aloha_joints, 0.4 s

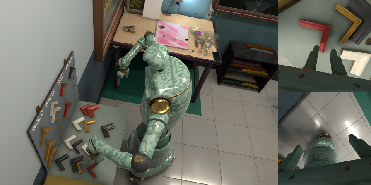R joints 29 83 -59 126 79 -74 103, 300 -377 -8, 0 1 -100, -56 -83 0, 110. L joints 86 74 -98 108 102 -82 -77, 433 395 59, 3 -1 -100, 69 -72 3, 28. Torso joints 279. Base. Camera 322 1000 1389, -9 -67 -74, -99 0 12
[1.503, 1.295, -1.713, 1.888, 1.783, -1.426, -1.341, 0.25, 0.500, 1.455, -1.031, 2.202, 1.384, -1.291, 1.795, 1.00, 0.279, 0.000, 0.000, 0.000]

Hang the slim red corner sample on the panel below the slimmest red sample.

[1.503, 1.276, -1.717, 1.862, 1.815, -1.455, -1.345, 0.25, 0.500, 1.455, -1.031, 2.202, 1.384, -1.291, 1.795, 1.00, 0.279, 0.000, 0.000, 0.000]
